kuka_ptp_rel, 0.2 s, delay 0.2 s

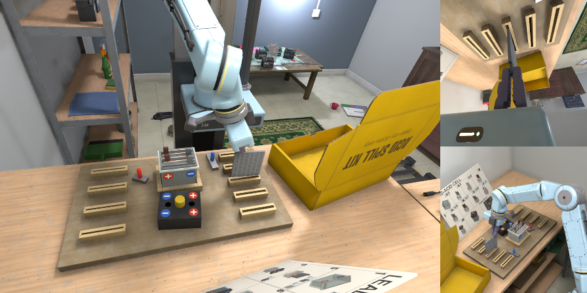R joints 44 39 49 91 -31 72 -104, 587 -60 154, 2 33 -94, -100 6 0, 4. Torso joints 484. Camera 1003 -245 513, -74 24 -63, 25 97 8

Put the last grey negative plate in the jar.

PTP_REL {A1 -1.19, A2 -5.30, A3 -4.49, A4 2.66, A5 5.59, A6 -6.28, A7 17.54}
GRIP(0.0)
